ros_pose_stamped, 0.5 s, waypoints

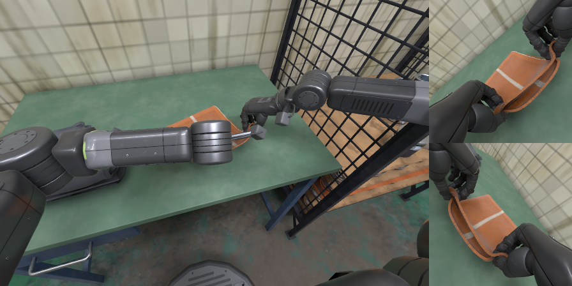R 483 -243 903, 5 4 -100, 77 64 7, 0, tips 16 42 124, 21 56 127, 3 55 125, -13 48 122, -27 49 109. L 423 -84 903, 6 0 -100, -100 -3 -6, 3, tips 16 -46 124, 21 -64 125, 4 -63 125, -12 -58 122, -28 -60 109. Base. Head -14 46. Camera 108 -22 1335, 62 -17 -77, -25 -97 2
right_pose: {position: {x: 0.4827, y: -0.2427, z: 0.9035}, orientation: {x: 0.424, y: 0.905, z: 0.029, w: 0.015}}
right_gripper: {position: 0.0000}
right_thumb: {thumb_x: 0.0160, thumb_y: 0.0420, thumb_z: 0.1242}
right_index: {index_x: 0.0214, index_y: 0.0562, index_z: 0.1270}
right_middle: {middle_x: 0.0033, middle_y: 0.0551, middle_z: 0.1247}
right_ring: {ring_x: -0.0129, ring_y: 0.0482, ring_z: 0.1217}
right_little: {little_x: -0.0273, little_y: 0.0495, little_z: 0.1092}
left_pose: {position: {x: 0.4234, y: -0.0838, z: 0.9032}, orientation: {x: -0.719, y: 0.695, z: -0.022, w: 0.024}}
left_gripper: {position: 0.0031}
left_thumb: {thumb_x: 0.0157, thumb_y: -0.0457, thumb_z: 0.1236}
left_index: {index_x: 0.0210, index_y: -0.0643, index_z: 0.1246}
left_middle: {middle_x: 0.0040, middle_y: -0.0633, middle_z: 0.1253}
left_ring: {ring_x: -0.0125, ring_y: -0.0583, ring_z: 0.1220}
left_little: {little_x: -0.0280, little_y: -0.0603, little_z: 0.1092}
base: {forward: 0.0000, left: 0.0000, turn_left: 0.000}
head: {pan: -0.251, tilt: 0.801}

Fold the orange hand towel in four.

right_pose: {position: {x: 0.4883, y: -0.2407, z: 0.9121}, orientation: {x: 0.425, y: 0.905, z: 0.028, w: 0.015}}
right_thumb: {thumb_x: 0.0204, thumb_y: 0.0796, thumb_z: 0.1017}
right_index: {index_x: 0.0193, index_y: 0.0305, index_z: 0.1142}
right_middle: {middle_x: 0.0044, middle_y: 0.0455, middle_z: 0.1196}
right_ring: {ring_x: -0.0129, ring_y: 0.0472, ring_z: 0.1217}
right_little: {little_x: -0.0271, little_y: 0.0499, little_z: 0.1092}
left_pose: {position: {x: 0.4290, y: -0.0820, z: 0.9111}, orientation: {x: -0.719, y: 0.695, z: -0.022, w: 0.023}}
left_gripper: {position: 0.0000}
left_thumb: {thumb_x: 0.0206, thumb_y: -0.0800, thumb_z: 0.1019}
left_index: {index_x: 0.0203, index_y: -0.0448, index_z: 0.1173}
left_middle: {middle_x: 0.0042, middle_y: -0.0505, middle_z: 0.1205}
left_little: {little_x: -0.0280, little_y: -0.0604, little_z: 0.1092}
base: {forward: 0.0001, left: -0.0007, turn_left: 0.001}
head: {pan: -0.248, tilt: 0.801}
